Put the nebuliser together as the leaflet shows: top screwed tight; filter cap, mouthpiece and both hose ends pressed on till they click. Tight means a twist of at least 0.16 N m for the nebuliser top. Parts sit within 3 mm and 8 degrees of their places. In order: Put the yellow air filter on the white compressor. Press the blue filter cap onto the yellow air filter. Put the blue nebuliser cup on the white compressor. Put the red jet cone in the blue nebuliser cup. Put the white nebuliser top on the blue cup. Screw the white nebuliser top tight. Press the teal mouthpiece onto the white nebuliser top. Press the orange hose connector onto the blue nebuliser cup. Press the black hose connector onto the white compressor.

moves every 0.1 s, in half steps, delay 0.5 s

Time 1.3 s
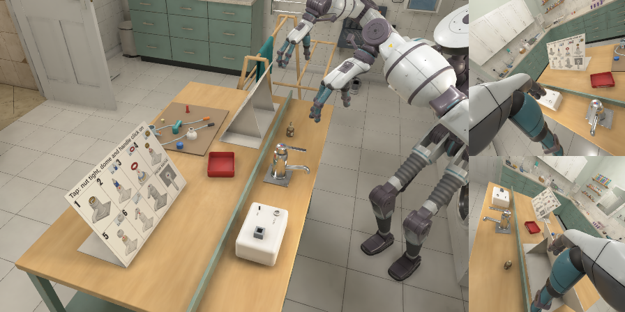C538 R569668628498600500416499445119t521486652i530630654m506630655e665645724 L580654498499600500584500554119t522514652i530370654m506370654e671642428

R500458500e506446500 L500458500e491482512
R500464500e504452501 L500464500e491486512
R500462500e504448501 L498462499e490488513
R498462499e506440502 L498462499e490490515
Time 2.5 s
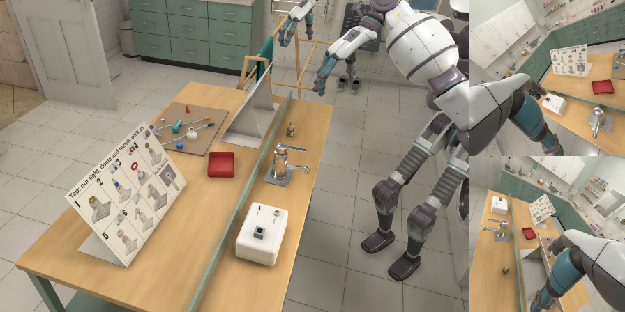C538 R568646628499600501416500445119t521486652i530630654m506630655e668611724 L580632498500600500584500554119t522514652i530370654m506370654e665635435

B511497504
B523494509
B535491515
B546489520
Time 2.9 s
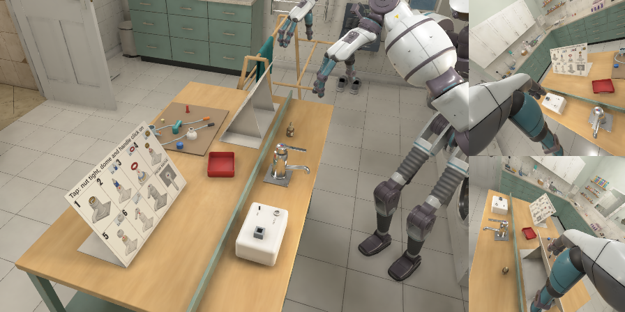C538 R568646628499600501416500445119t521486652i530630654m506630655e669610724 L580632497501600500584499554119t522514652i530370654m506370654e665636436

B555486523
B562485525
B565484527
B567484527
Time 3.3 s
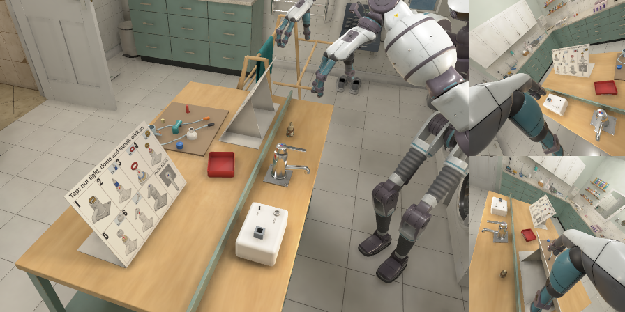C538 R563645624498600500417499444119t521486652i530630654m506630655e663610722 L577631494500600500583500556119t522514652i530370654m506370654e662636434

B565484527
B562485526
B556486524
B548488520
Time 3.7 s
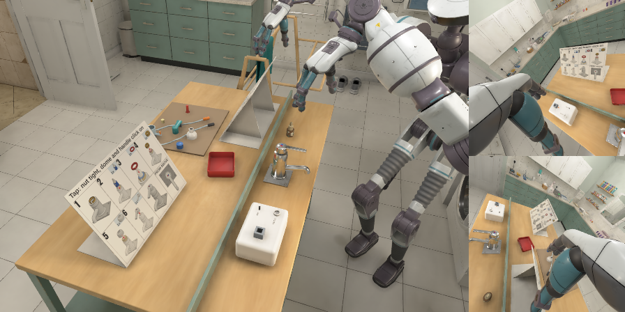C538 R537646604499600500421500439119t521486652i530630654m506630655e633610710 L559632475501600500579499561119t522514652i530370654m506370654e651636422

B538490515
B526493511
B513497506
hold
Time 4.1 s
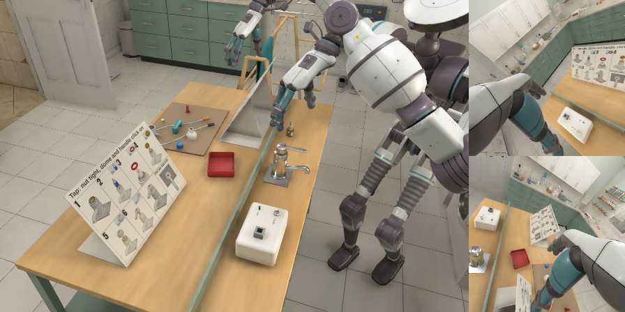C538 R509646579499600501426500433119t521486652i530630654m506630655e597610692 L541633452501600500574499567119t522514652i530370654m506370654e637636407

hold
hold
hold
hold
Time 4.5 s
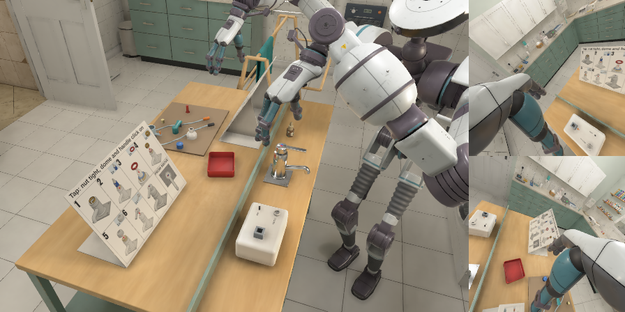C538 R494647565500600501429500430119t521486652i530630654m506630655e576610680 L532633439501600501571499570119t522514652i530370654m506370654e628636397

hold
hold
hold
hold
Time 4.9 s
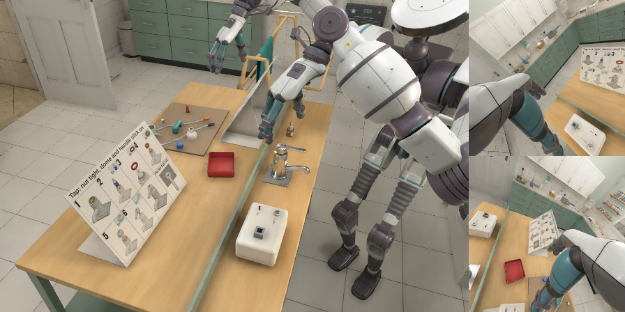C538 R496646566499600500429499430119t521486652i530630654m506630655e575610679 L534631440500600500571500570119t522514652i530370654m506370654e629636396

hold
hold
Ri501500500
Ri502500500m501500500
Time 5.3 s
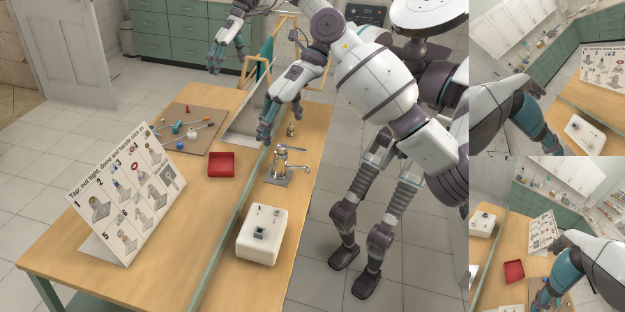C538 R495646565499600500429500430119t521486652i530630654m506630655e575610679 L533632439501600500571499570119t522514652i530370654m506370654e628636396

Ri503500500m502500500
Rm503500500
hold
hold
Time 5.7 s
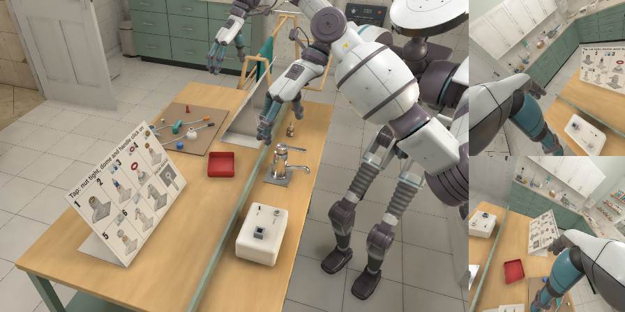C538 R495646565499600500429500430119t521486652i530630654m506630655e575610679 L533632439501600500571499570119t522514652i530370654m506370654e628636396

hold
Ri501500500
R499502502t500502501i501495501m500498500 L501502498
R491508505500502500500t500505501i500492501m500494500 L506508490500502500500e520490488
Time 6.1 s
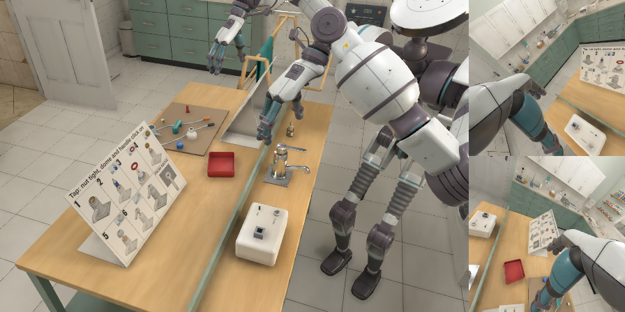C538 R496646565499600500429500430119t521486652i533629654m509630655e575610679 L533632439501600500571499570119t522514652i530370654m506370654e628636396

R481518514500506500500t500508501i500490500m500491500 L515520478500506500500e547478474
R464534525500510500500t500510501i500490500m500490500 L527536459500510500500e582468457
R452550535500514500500t500512501i500490500m500490500 L538550442500514500500e610474447
R440564543500516500500i500490500m500489500 L548562429502518501500e616508447
R431568548499518502500i500489500m500489500 L550568423502520501500e612544452
R428572551501520503500t500501498i500489500m500489500 L550574419502520501500e606562461
